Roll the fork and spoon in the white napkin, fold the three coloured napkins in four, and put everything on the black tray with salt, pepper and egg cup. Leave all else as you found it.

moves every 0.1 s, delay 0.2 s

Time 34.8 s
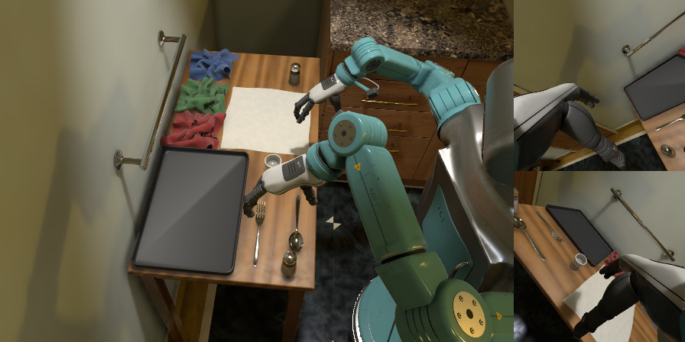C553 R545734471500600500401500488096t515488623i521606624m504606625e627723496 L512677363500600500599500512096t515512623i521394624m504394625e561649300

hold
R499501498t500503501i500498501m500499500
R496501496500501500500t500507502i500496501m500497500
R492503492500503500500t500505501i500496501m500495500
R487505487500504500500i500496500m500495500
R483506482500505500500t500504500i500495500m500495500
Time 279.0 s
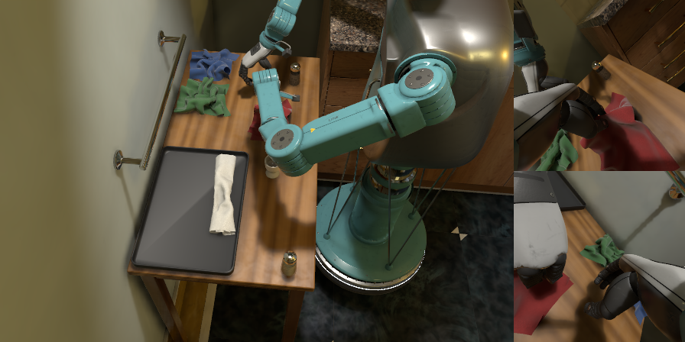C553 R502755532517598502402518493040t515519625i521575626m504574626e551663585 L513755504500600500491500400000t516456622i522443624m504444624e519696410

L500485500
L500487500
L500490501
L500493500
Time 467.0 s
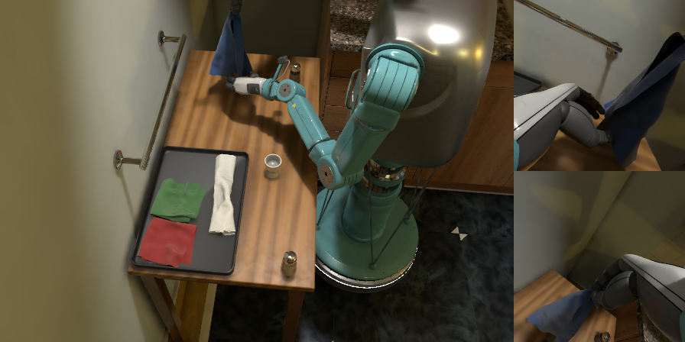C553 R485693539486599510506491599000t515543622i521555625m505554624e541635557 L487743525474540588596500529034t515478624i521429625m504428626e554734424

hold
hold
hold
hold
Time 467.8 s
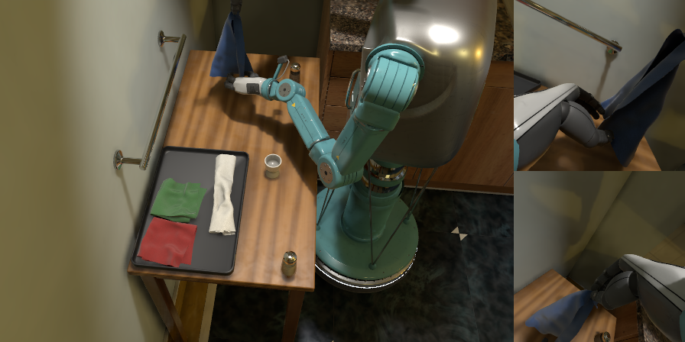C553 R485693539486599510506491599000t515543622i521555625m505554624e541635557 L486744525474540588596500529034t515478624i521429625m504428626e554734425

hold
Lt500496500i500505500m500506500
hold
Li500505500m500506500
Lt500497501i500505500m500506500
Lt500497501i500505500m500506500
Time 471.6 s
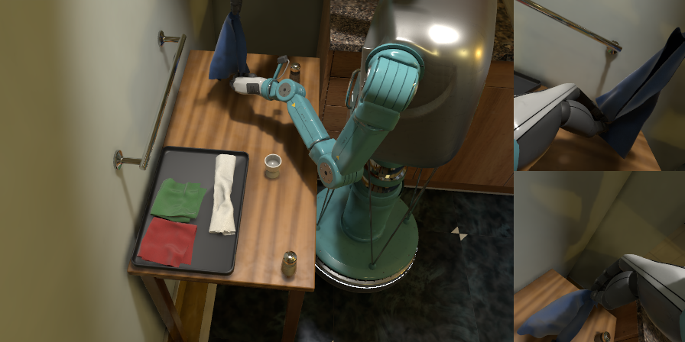C553 R485693539486599510506491599000t515543622i521555625m505554624e541635557 L486744525474540588596500529000t513461625i518451625m505452625e554734425

hold
hold
hold
hold
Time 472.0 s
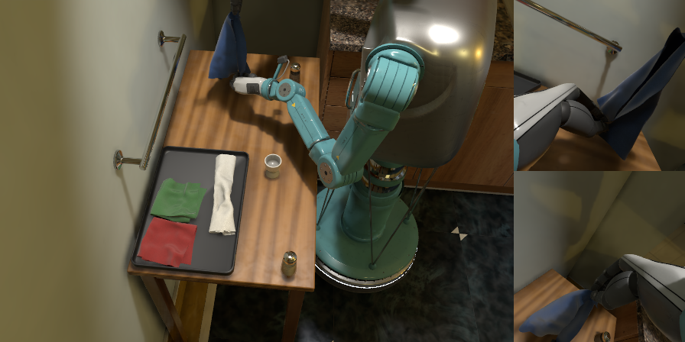C553 R485693539486599510506491599000t515543622i521555625m505554624e541635557 L486744525474540588596500529000t513461625i518451625m505452625e554734425

hold
hold
hold
hold
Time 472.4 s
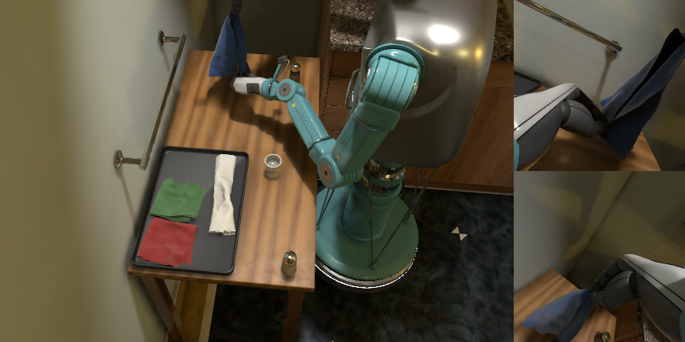C553 R485693539486599510506491599000t515543622i521555625m505554624e541635557 L486744525474540588596500529000t513461625i518451625m505452625e554734425

hold
hold
hold
hold
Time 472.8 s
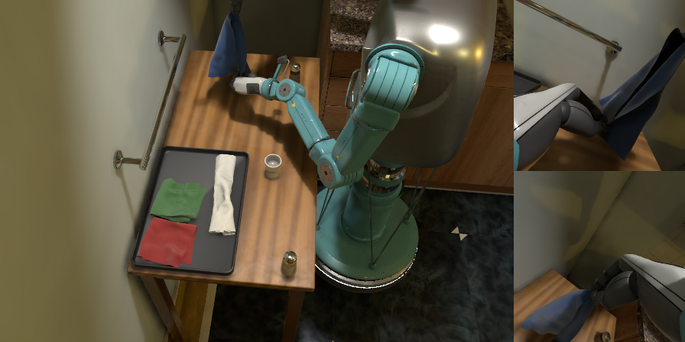C553 R485693539486599510506491599000t515543622i521555625m505554624e541635557 L486744525474540588596500529000t513461625i518451625m505452625e554734425

hold
hold
hold
hold
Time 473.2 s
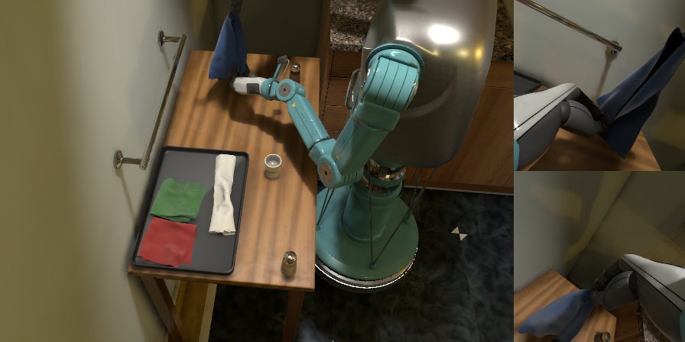C553 R485693539486599510506491599000t515543622i521555625m505554624e541635557 L486744525474540588596500529000t513461625i518451625m505452625e554734425

R501500500499500500500 L500499498498501500500
R501500500498500500500 L500498496497501500500
R502501500496500500500 L499496493495501500500
R502502500495500499500 L500495490493502500500
R503503500493501499500 L500493487490503501500
R503503499492501499500 L500492485489503501500
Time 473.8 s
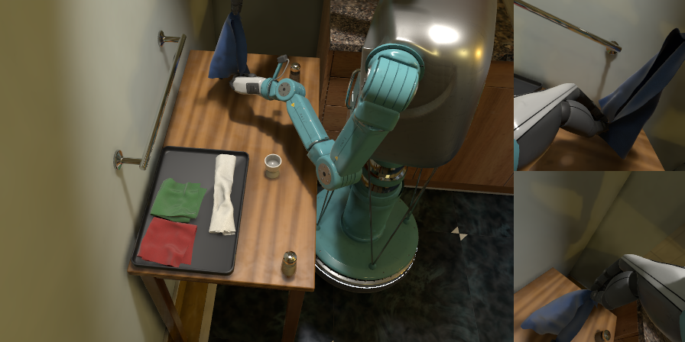C553 R485694539486599507506494600000t515543622i521555625m505554624e542635558 L486743523475544586596501528000t513461625i518451625m505452625e552734424

R504504500492500499500 L500492485488503501500e483494486
R504504499492500498500 L501492485488504500500
R504504500492500498500 L501492485489504500500
R504504500492501499500 L501492485489503500500
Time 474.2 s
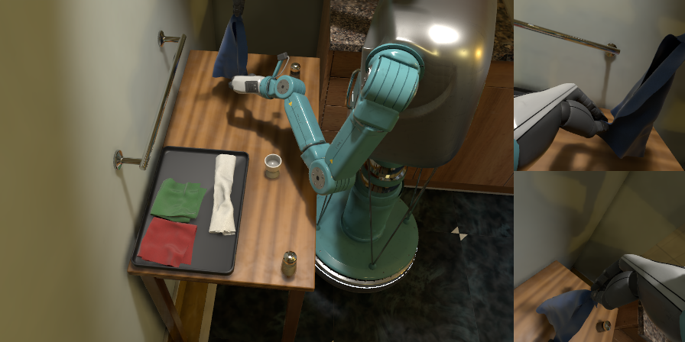C553 R486695538488599497507504600000t515543622i521555625m505554624e543636562 L487740517477556579597506524000t513461625i518451625m505452625e547732418

R504504500491501499500 L500491485488503501500
R504504499491500499500 L501491486488503502500
R505505499491500499500e506501512 L502490486488502502500e494498497
R506505500491500499500 L503490486489501502500e489495497
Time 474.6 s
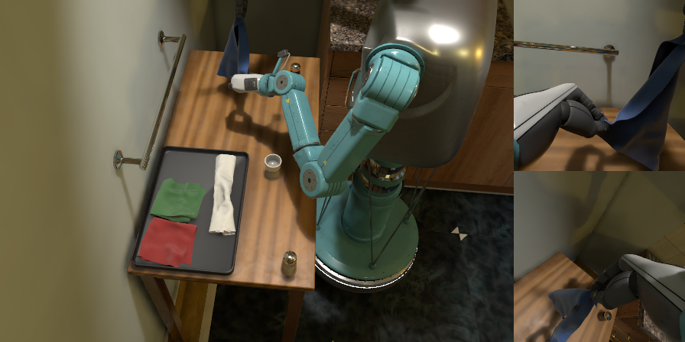C553 R488697537490598485508516598000t515543622i521555625m505554624e545637567 L487737510481569570598510517000t513461625i518451625m505452625e541730414

R506505501491500499500 L504489486489501502500
R506505500491500499500 L503489486488502503500
R506505499491500500500 L503489487488502503500
R506505499491500500500 L503489487488501503500
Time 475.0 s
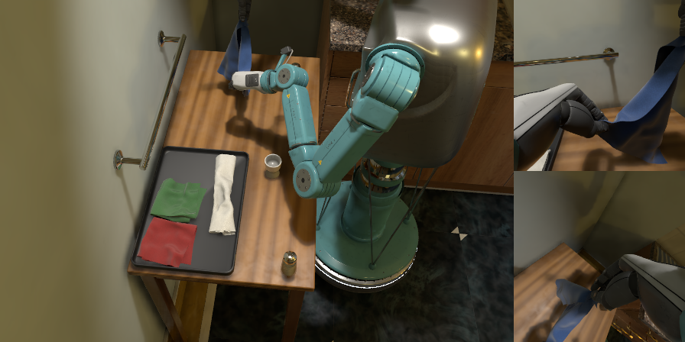C553 R491699537491596472508529596000t515544622i521555625m505554624e547639573 L488733504480579558598516513000t513461625i518451625m505452625e537728412

R506506500491500499500 L504490487488501502500
R506506500491500499500 L504489487488501503500
R506506499491500499500 L505488488489501504500
R506507499491500499500 L505485489490501505500
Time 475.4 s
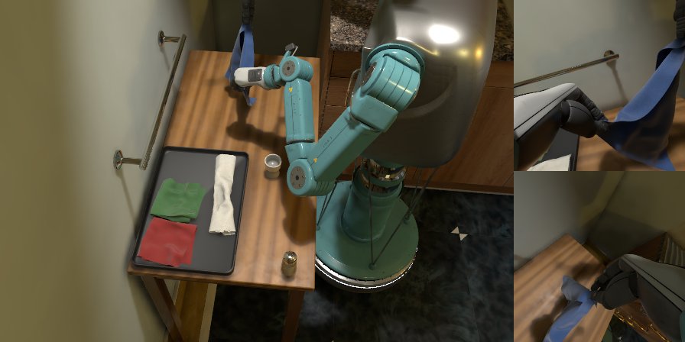C553 R493701536492591460508540591000t515544622i521555625m505554624e550642579 L490729498477586545597522508000t513461625i518451625m505452625e533726412

R506508499491500500500 L505484490490501505500e488493504
R506508499491501500500 L506483491490501506500e487493505
R506509498491501500500 L507482491490500507500
R506508498491500500500 L507482491491500508500
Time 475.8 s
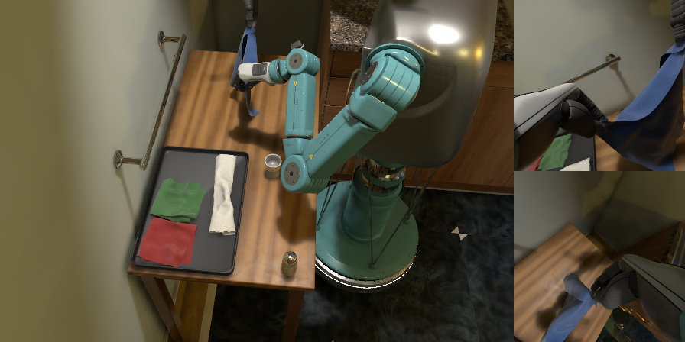C553 R496703535492585449509552585000t515544622i521555625m505554624e553645584 L491724492472591532596529502000t513461625i518451625m505452625e529724414

R507508498491500500500 L506482491491501508500e495498509
R506508498491501500500 L506482491491501507500e500501510
R506508498492501500500 L506484492491500506500e503503512
R505506498493500501500 L505486494493500506500e503502510
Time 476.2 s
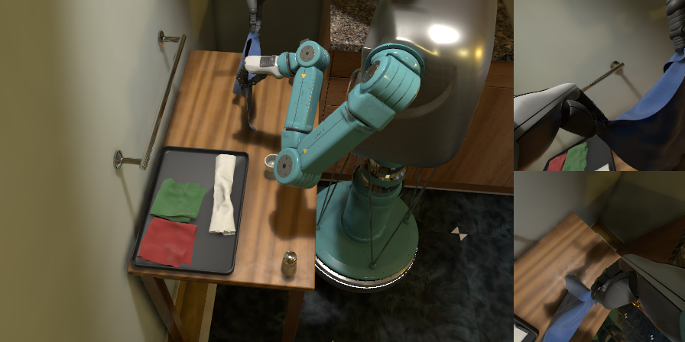C553 R498707534492578438509562578000t515544622i521555625m505554624e557650589 L494716488462590520592540497000t513461625i518451625m505452625e525722416

R504505499495500500500 L504491495495500504500e504503507
R502503499497500500500 L502494497497500502500e505504506
R501502500 L500497498498500501500e504503504
hold
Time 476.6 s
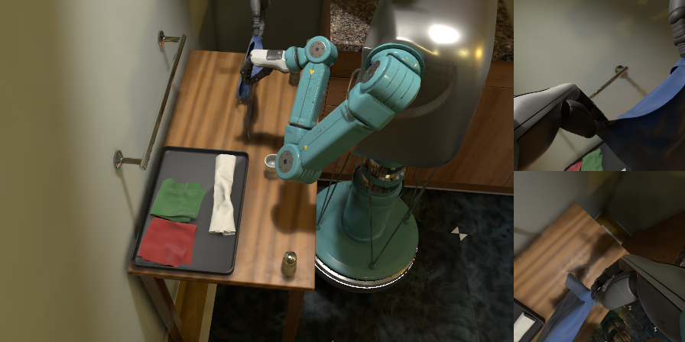C553 R500709533491572431509570571000t515544622i521555625m505554624e560653592 L496710485455588511588546492000t512461625i518451625m505452625e527723420

hold
hold
hold
hold
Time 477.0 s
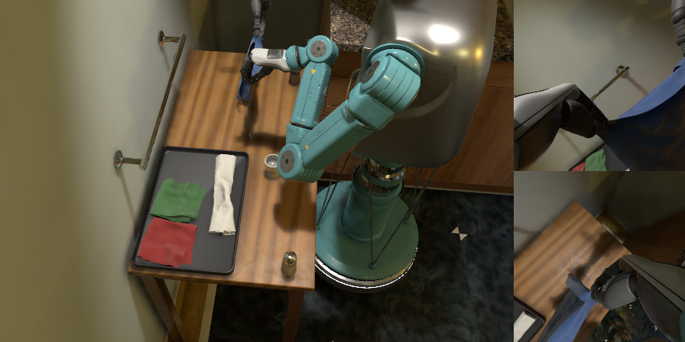C553 R501710533491571430509571570000t515544622i521555625m505554624e560654593 L496709484454588509588547491000t512461625i518451625m505452625e528724421

hold
hold
hold
hold
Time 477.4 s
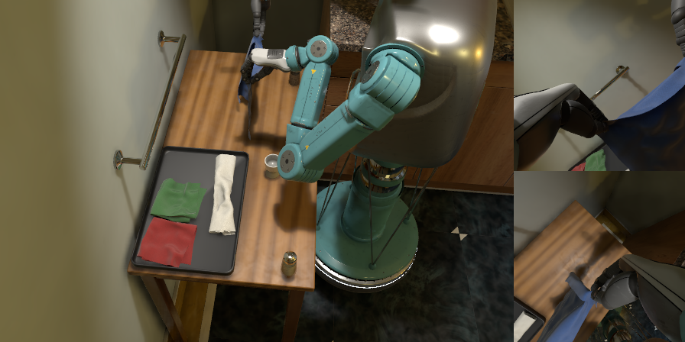C553 R501710533491571430509571570000t515544622i521555625m505554624e560654593 L496709484454588509588547491000t512461625i518451625m505452625e528724421

hold
hold
hold
hold
